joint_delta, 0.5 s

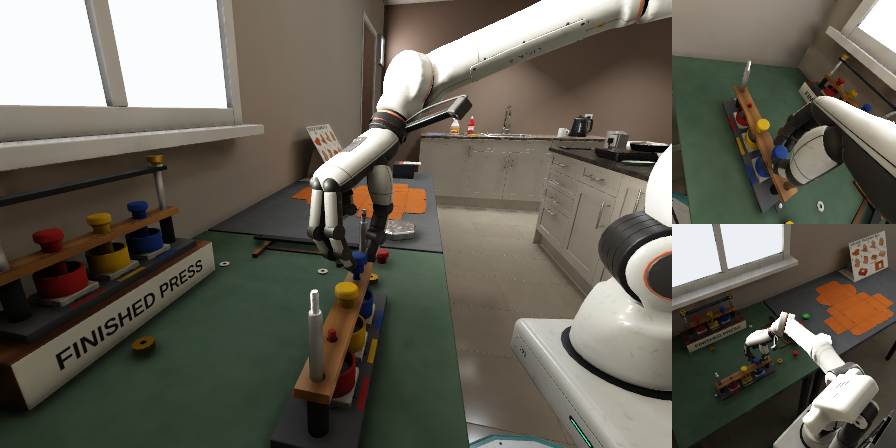R joints 20 -11 122 23 64 -83, 498 -14 128, -6 12 -99, 88 47 0, 21, tips 21 43 176, 34 85 178, 9 85 178, -14 60 80, -31 60 72. Torso joints 411. Base. Camera 509 453 337, 4 -94 -33, -100 -4 0

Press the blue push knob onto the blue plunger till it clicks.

R501500509513488491486t503529491i497484495m500487494r500500500l501500500
